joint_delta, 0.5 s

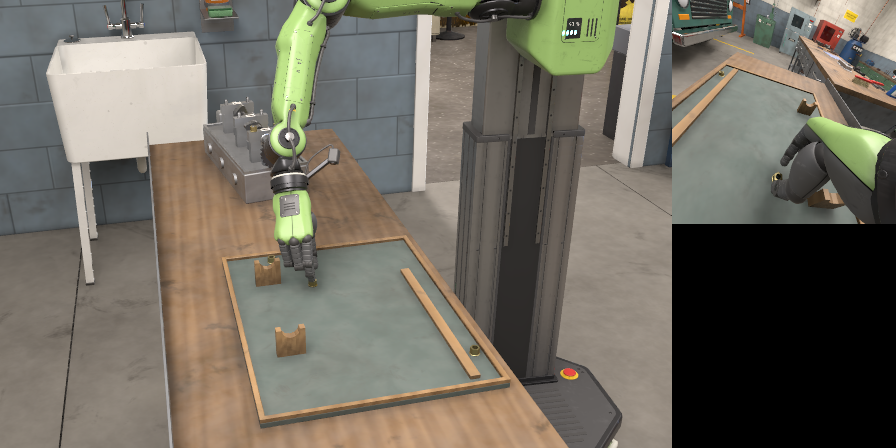R joints -55 97 77 14 115, 388 -569 902, -2 20 -98, 97 -22 -6, 13, tips 15 27 125, 15 66 125, 7 43 74, -10 40 66. Torso joints 768. Base. Camera 1591 -704 1562, -89 13 -43, 15 99 -1

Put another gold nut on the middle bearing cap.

R489501591298489501t500500500i500500500m500500501r500501500 B500500500
